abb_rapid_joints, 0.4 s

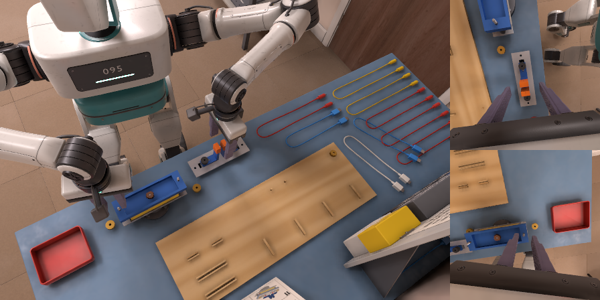R joints 124 21 -107 88 -58 88 -112, 458 -82 137, 0 0 -100, -12 -99 0, 32. L joints 136 55 -118 122 -63 86 -19, 358 233 96, 0 0 -100, -98 -19 0, 72. Torso joints 209. Base. Camera 759 33 923, -40 22 -89, 34 94 8
T_ROB_R: MoveAbsJ [124.1,21.4,-107.4,87.8,-58.3,88.2,-112.4], vmax, fine, tool0;
T_ROB_R: g_MoveTo 32.4;
T_ROB_L: MoveAbsJ [135.6,54.6,-118.4,121.9,-63.5,86.2,-19.3], vmax, fine, tool0;
T_ROB_L: g_MoveTo 72.2;
Set_torso [209.4];
Set_base [0.0,0.0,0.0];

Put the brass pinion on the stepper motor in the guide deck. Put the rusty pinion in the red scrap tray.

T_ROB_R: MoveAbsJ [121.7,9.5,-102.4,81.6,-58.1,88.6,-122.1], vmax, fine, tool0;
T_ROB_L: MoveAbsJ [138.7,59.2,-117.2,116.3,-62.7,94.3,-32.4], vmax, fine, tool0;
T_ROB_L: g_MoveTo 63.2;
Set_base [-0.1,0.0,0.0];
